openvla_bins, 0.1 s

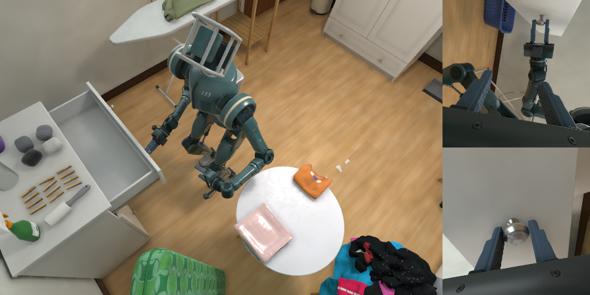R -414 17 1457, -58 77 -26, 10 38 92, 35. L -119 129 1361, -72 -38 58, -19 -70 -69, 65. Base. Camera 2134, 2 -47 -88

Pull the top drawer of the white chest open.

128 128 128 128 128 128 1 128 128 128 128 128 128 151 128 128 128
